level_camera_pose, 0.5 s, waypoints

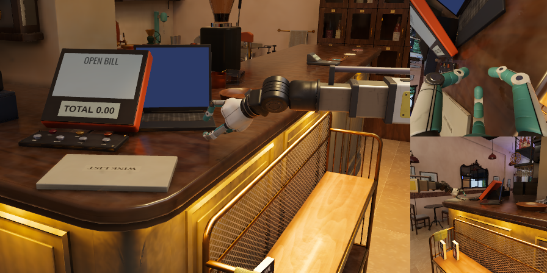R 18 351 1213, -64 51 58, 38 86 -35, 41, tips 0 -28 146, 25 15 146, -25 14 146. Camera 1583, 0 30 95, 100 0 0
R504588553436551558538586465041t500500500i500500500m500500500

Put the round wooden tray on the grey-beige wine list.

R510588600452551572528586457041
